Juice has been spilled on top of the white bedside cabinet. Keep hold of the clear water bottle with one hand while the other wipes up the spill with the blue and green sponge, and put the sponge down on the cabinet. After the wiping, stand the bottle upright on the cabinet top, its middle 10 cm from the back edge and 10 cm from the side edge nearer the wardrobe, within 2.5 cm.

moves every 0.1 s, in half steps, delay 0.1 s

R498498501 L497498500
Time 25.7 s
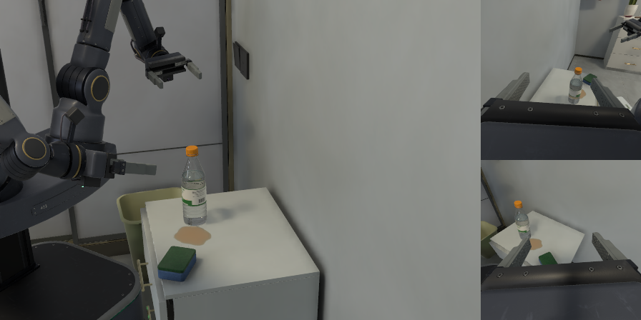C525 R445628521572536560569478430110e356547501 L454623653551519416414507449110e411544665

R500506503498498501500 L499502496
R504518505494496505500 L500510487501502502500
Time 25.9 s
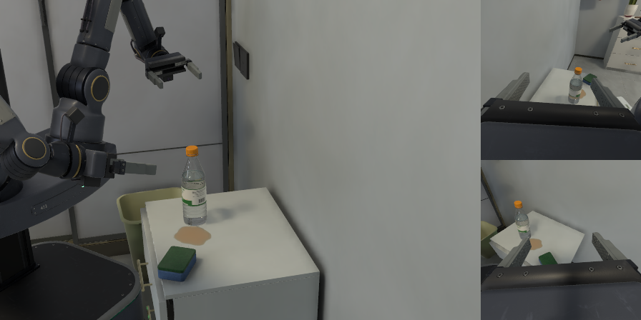C525 R445628521572536560569478431110e356546501 L453623653551519416414507449110e411544665

R509540511489492511500 L502524473505504504500
R513560517483488518496 L504540459509504505500
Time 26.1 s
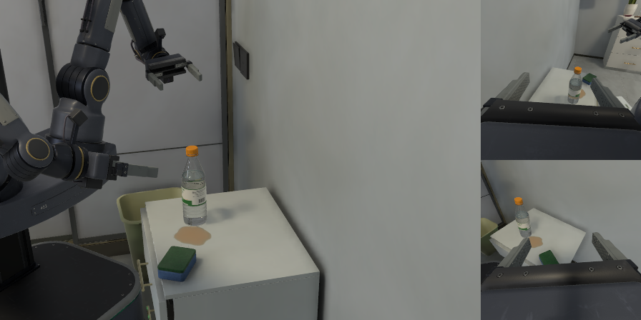C525 R446631522570540560570478432110e357547501 L454625652550520416414507450110e411544665

R516574521479484521500 L507552450510506507500
R517580522477484523500 L506560442512508509500
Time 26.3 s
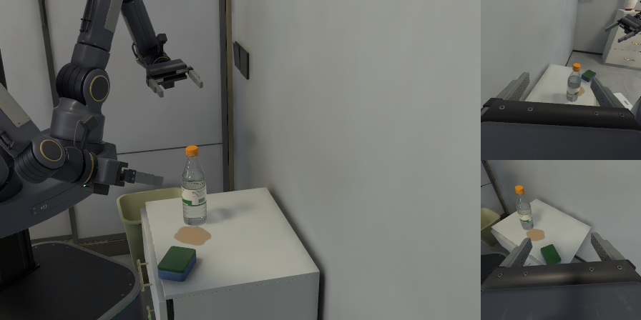C525 R447638524564548560575479437106e361548500 L455629647549524416413507451110e411545665

R517582522475482524500 L505562438512508509500
R516582521477482525496 L506564435513508510500
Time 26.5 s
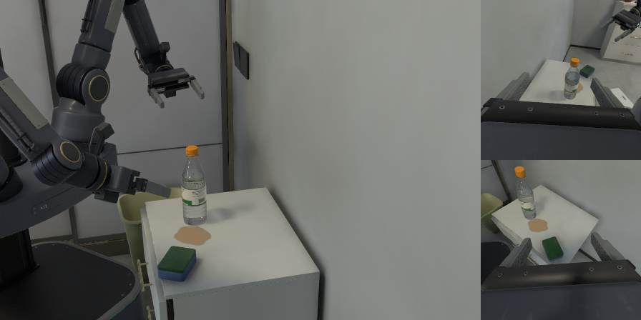C525 R449647526555558560581481444106e368550501 L455636641545529416411506454110e413546666

R516578521475484524500 L505562438513508510500
R516578521475484524500 L505560438512508509500
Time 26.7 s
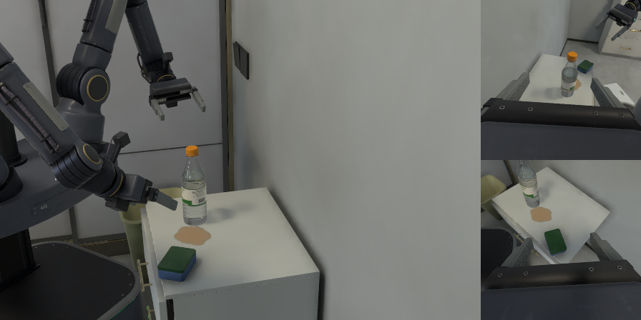C525 R451655528546568558586484451102e376553503 L456643634541534416410504457110e415547668

R516578521475482524500 L505562438513508507500
R515578519475482524497 L505562438515508509500
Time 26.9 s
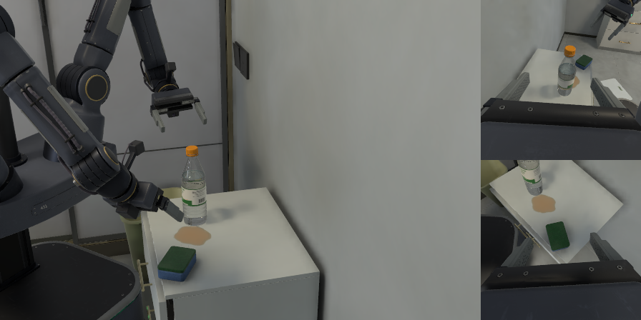C525 R453664531536576554590487458102e384555507 L457649627538539416408503460110e419549670

R515578519475484524500 L505558441513506510500
R515576519477484523500 L506554445512506509500
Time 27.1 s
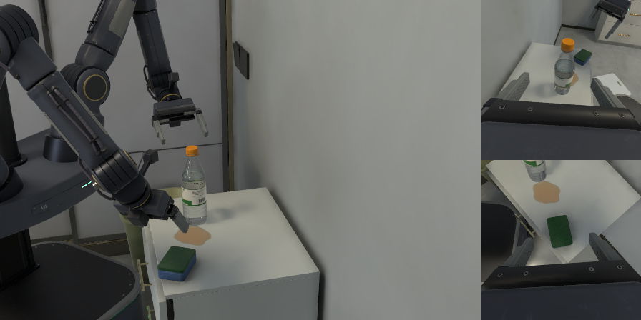C525 R455672533526584549593492465099e392559512 L458656621534544417407502463110e423552671

R512562516482486519500 L504542456509506505500
R509542511487490513500 L502528470505504504500
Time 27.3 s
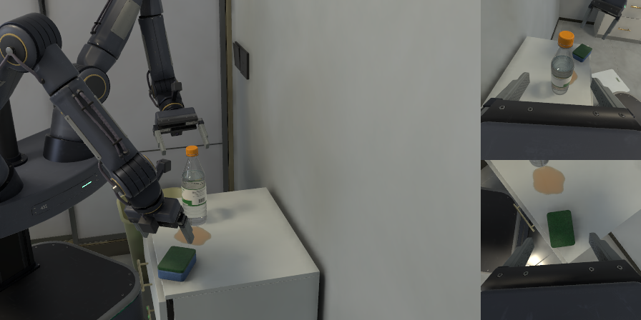C525 R456680535516589543596497471099e400564519 L459662615531548418406501465110e427556672

R504522505492496506500 L499514486
R500508500497498502500 L498504494503500500500
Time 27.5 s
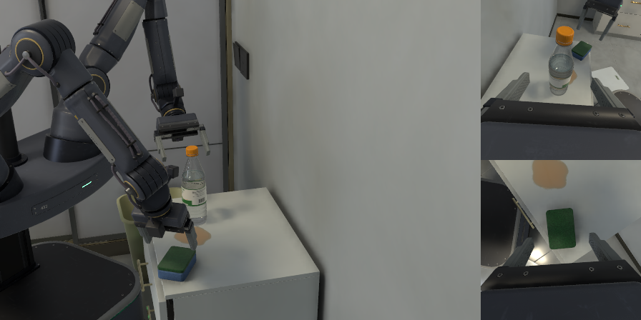C525 R457684536511591540597500474099e404567524 L459664613529549418406500466110e431558673

hold
L499498498500500500500
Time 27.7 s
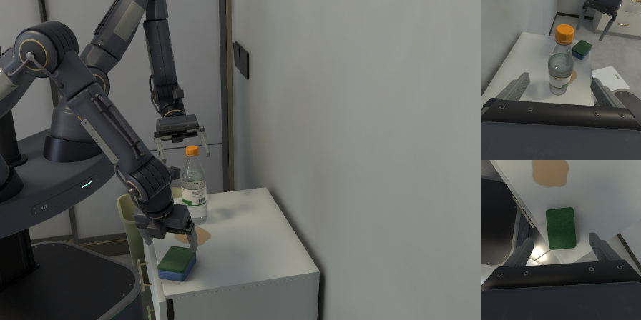C525 R458684536510591539597500474099e406568525 L459664612529550419406500466110e431559673

L498498501
R498498501 L498498501
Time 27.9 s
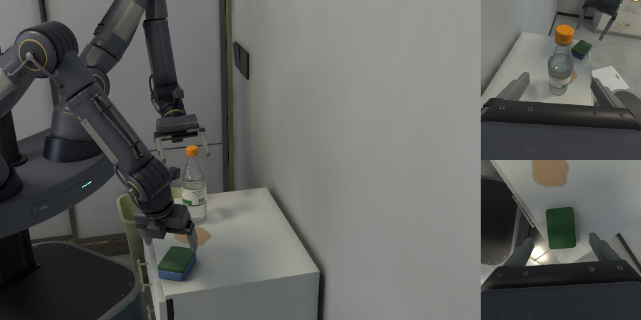C525 R457684536510591539597500474099e406568525 L459665612529550419406500466110e431558673

hold
hold
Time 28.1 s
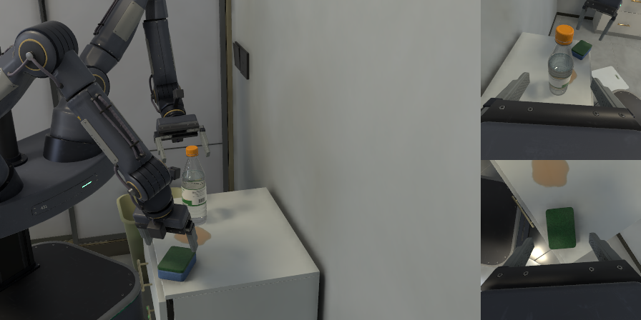C525 R457684536510591539597500474099e405568525 L459664613529550418406500466110e431558673

hold
R497498500
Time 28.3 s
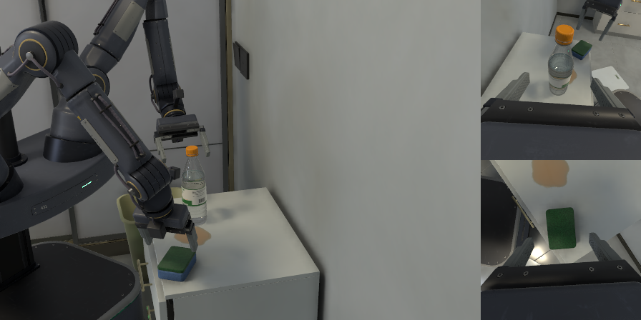C525 R457684536510591539597500474099e405568525 L459664612529550418406500466110e431559673

hold
hold
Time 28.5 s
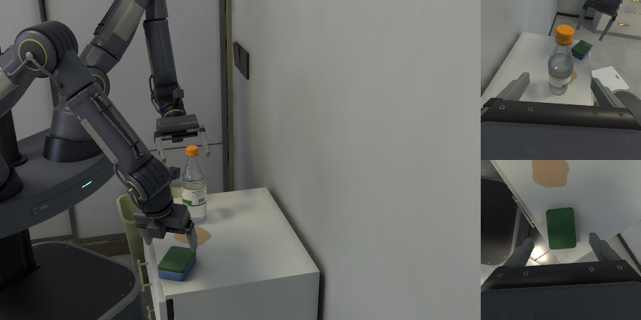C525 R457684536510591539597500474099e405568525 L459664612529550418406500466110e431559673

R499498498500500500497 L499498498
R498504501 L500504490
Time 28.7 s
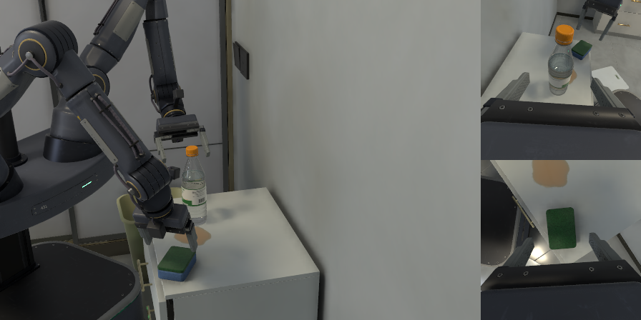C525 R457684536510591539597500474099e405568525 L459664612529550418406500466110e431559673

R499512506 L504514479500500500494
R501526512500500500497 L511530461e535540516
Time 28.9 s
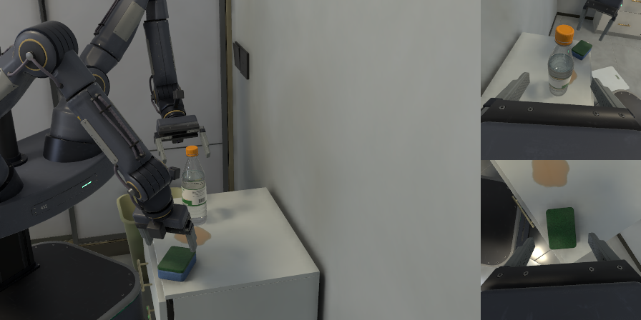C525 R457685536510591539597500474096e405568525 L460665611529550418406500466110e432559673

R504538515500498500491 L517540449500500500489e549558518
R503546518 L519546443
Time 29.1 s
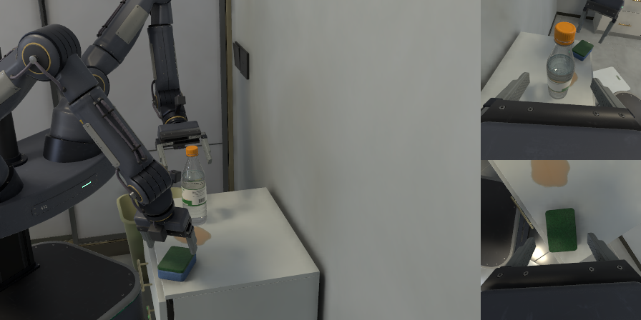C525 R458688537510591539597500474087e407570525 L461669607529550418406500466110e435563675

R503546518500500500494 L518546441502500499479
R502540516 L514540449
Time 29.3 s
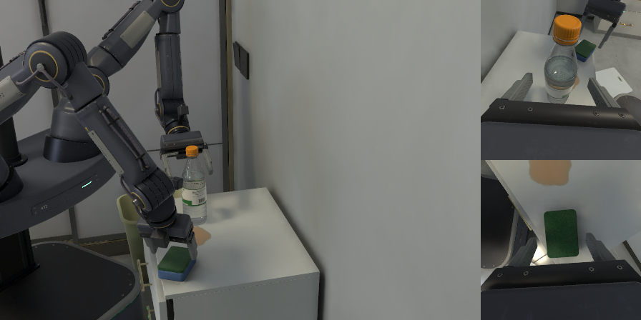C525 R458693539510591539597500475081e409573525 L464674601529550418406499466092e441570676

R503532513499500498497 L511534456500500500493
R501522512 L511524469
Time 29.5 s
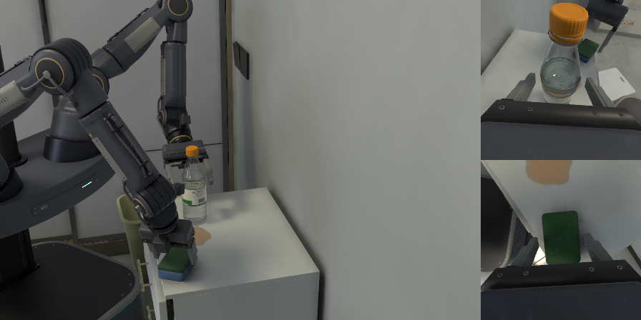C525 R459697541510592539597501475078e411577525 L465678595529550419406500466083e447576676

R500516507 L507516477
R500508503 L503508488
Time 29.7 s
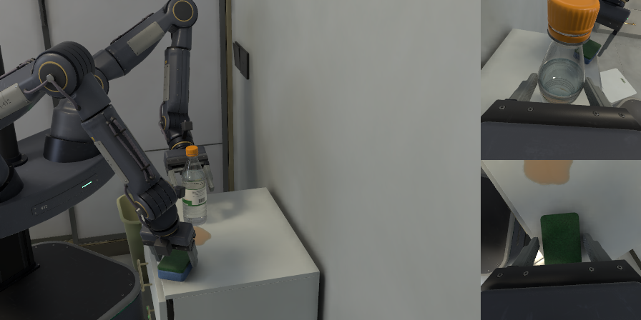C525 R459700542510592539597500475078e412578526 L466681592529550418406499466082e451581675

hold
hold
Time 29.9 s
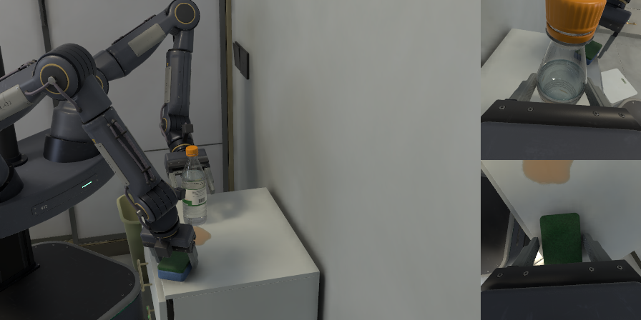C525 R459700542510592539597500475078e413579526 L467682591529550418406499466082e452582674

R497498500502500499460 L498498501502500499471
hold
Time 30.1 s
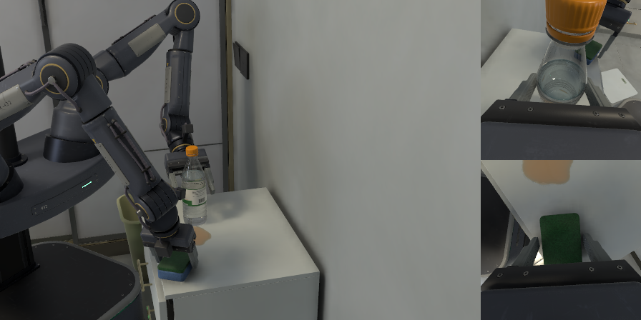C525 R459700542510592539597500475078e413579526 L467682591529550418406500466082e452582674

R499498498500500500500
hold
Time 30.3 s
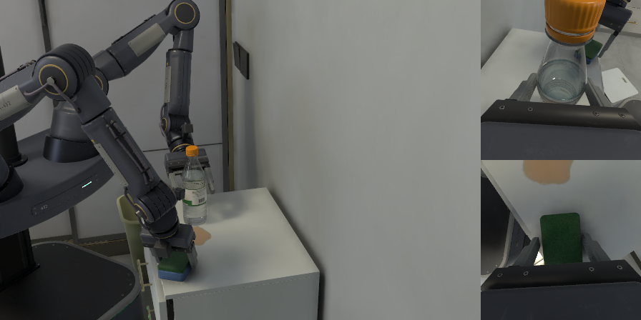C525 R459700542510591539597500475069e413579525 L467682591529550419406500466082e452582674

hold
hold
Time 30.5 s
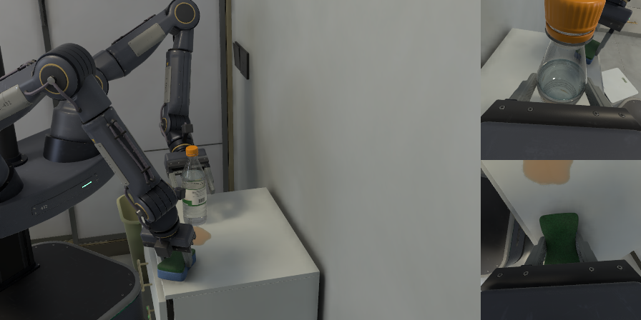C525 R459700542510591539597500475043e413579526 L467682591529550419406500466082e452582674

hold
hold
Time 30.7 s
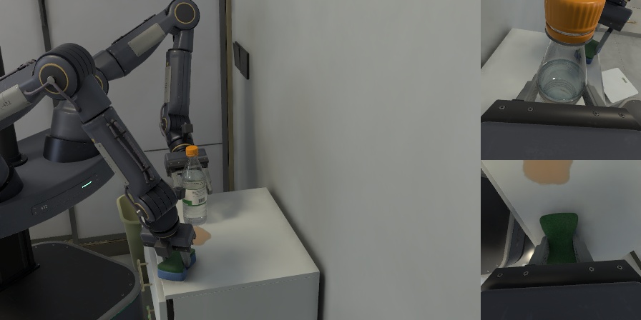C525 R459700542510591539597500475041e413579526 L467682591529550419406500466063e452582674

hold
hold
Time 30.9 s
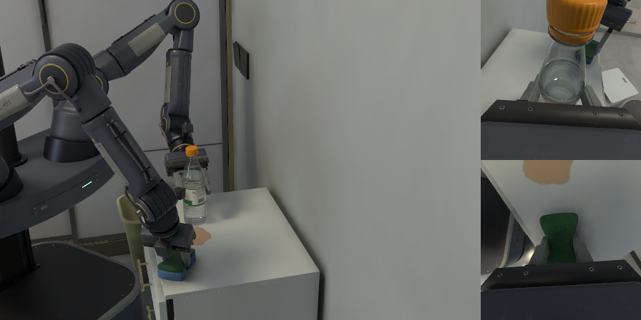C525 R459700542510591539597500475041e413579526 L467682592529550419406500466059e452582674

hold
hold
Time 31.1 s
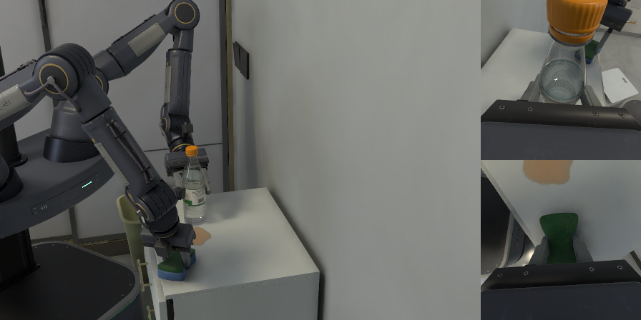C525 R459700542510591539597500475041e413579526 L467682592529550419406500466059e452582674

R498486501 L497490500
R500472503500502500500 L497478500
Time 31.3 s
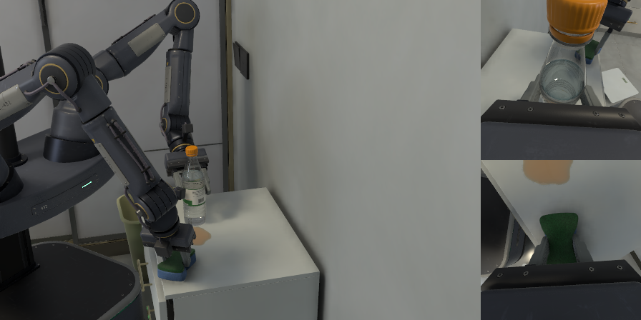C525 R459700542510591539597500475041e413579526 L467682592529550419406500466059e452582674

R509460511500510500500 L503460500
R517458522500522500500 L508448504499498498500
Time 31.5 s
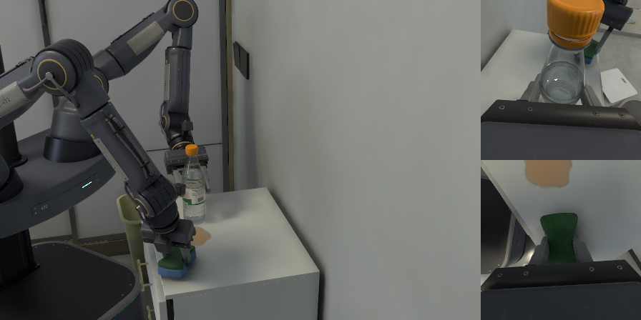C525 R459697542511592539597500474041e412577526 L467679591529550419406500466060e451580674

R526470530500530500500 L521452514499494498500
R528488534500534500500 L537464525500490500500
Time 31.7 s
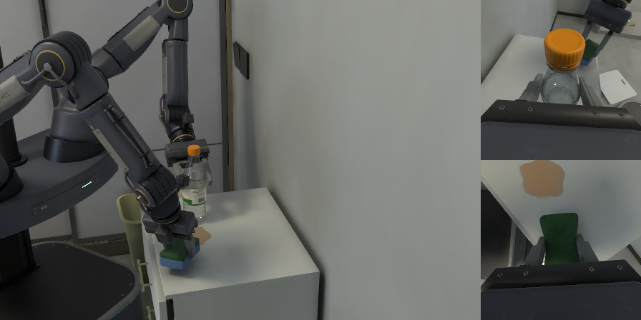C525 R462692545514592538594500465055e410574529 L468673592530550419406500465062e448575673

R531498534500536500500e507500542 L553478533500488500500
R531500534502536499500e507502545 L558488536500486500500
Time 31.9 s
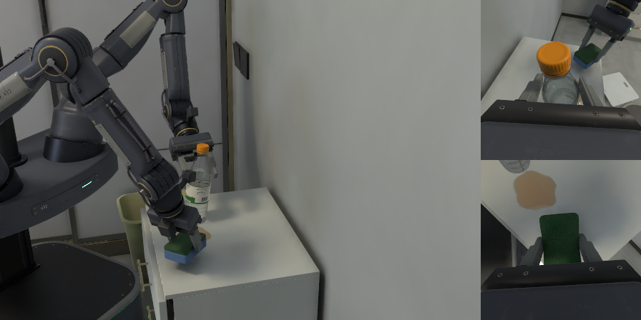C525 R465692549519592536589500453061e410573533 L473670595533550420408500462063e445570673

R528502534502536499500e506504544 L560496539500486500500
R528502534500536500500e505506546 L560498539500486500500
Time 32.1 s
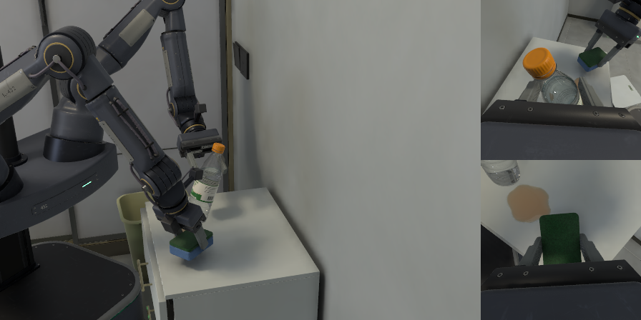C525 R468692552523591533582500443063e411573537 L479670599537550422410500457064e443568673

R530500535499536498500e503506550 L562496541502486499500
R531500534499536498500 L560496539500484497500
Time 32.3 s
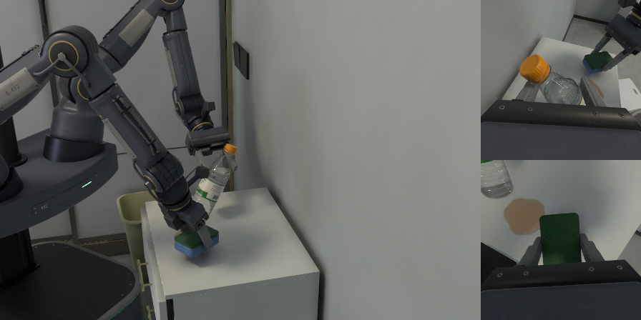C525 R471692556527592530574500432064e411574542 L485670603540550423412499453069e443568673

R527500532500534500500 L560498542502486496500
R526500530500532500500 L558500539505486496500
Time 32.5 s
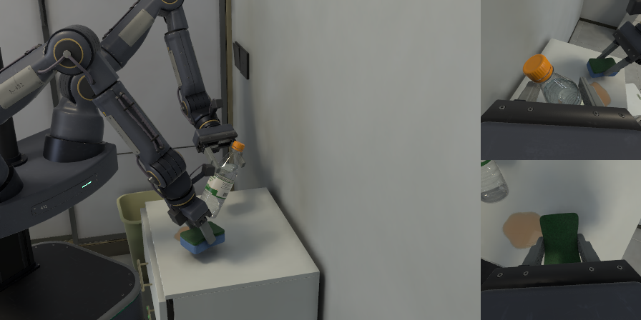C525 R474693560531591526564500423049e412574548 L491669607544549425414497448064e443568673

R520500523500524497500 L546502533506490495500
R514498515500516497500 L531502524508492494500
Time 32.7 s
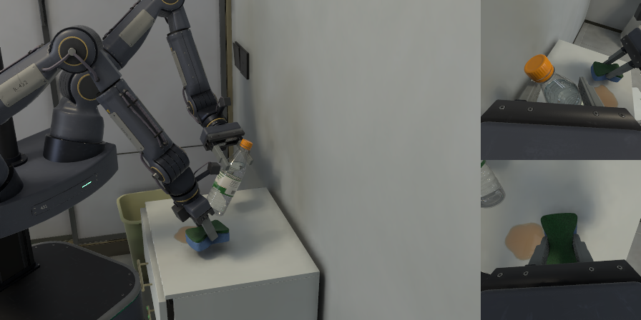C525 R477693563534592522555500417041e412575554 L496668610546549426417496445063e443569673

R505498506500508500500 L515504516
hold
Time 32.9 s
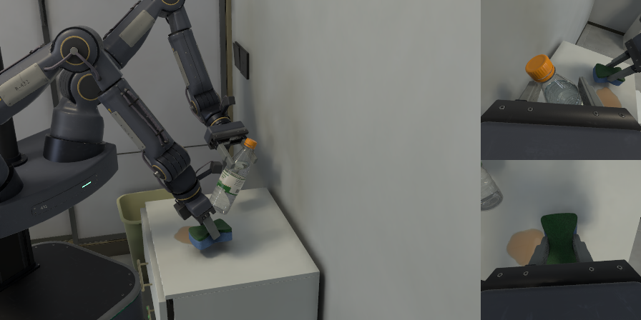C525 R478693564535591521551500414041e411576557 L498668611548549427418495443062e443569674

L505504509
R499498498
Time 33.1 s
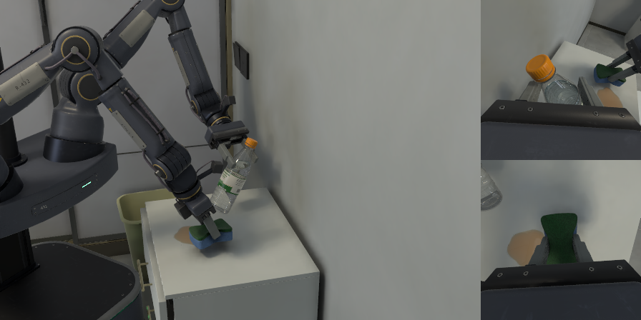C525 R478693564535591520551500414041e411576558 L499668611548549427418496443062e443569674

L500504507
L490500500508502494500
